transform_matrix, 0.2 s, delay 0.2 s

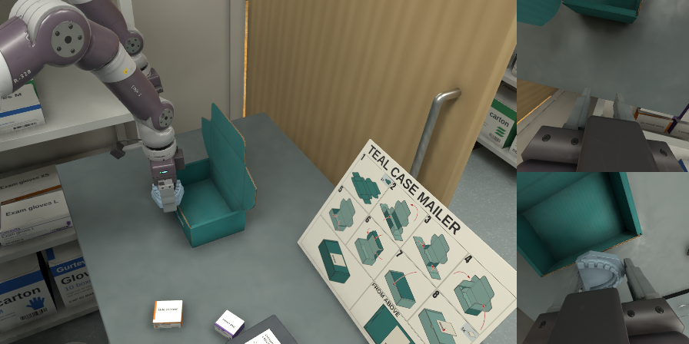R 471 -28 108, 4 -1 -100, -24 -97 0, 69. L 517 235 149, 14 1 -99, -99 0 -14, 40. Base. Camera 266 -808 846, 38 67 -64, 89 -46 4
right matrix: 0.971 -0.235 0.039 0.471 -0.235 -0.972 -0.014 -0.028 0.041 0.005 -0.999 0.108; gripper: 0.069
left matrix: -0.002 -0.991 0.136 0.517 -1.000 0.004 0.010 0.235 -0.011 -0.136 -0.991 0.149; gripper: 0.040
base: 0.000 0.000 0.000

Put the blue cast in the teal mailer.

right matrix: 0.996 -0.019 0.082 0.551 -0.019 -1.000 0.002 0.036 0.082 -0.004 -0.997 0.103; gripper: 0.059
left matrix: -0.002 -0.991 0.135 0.516 -1.000 0.004 0.010 0.235 -0.010 -0.135 -0.991 0.149
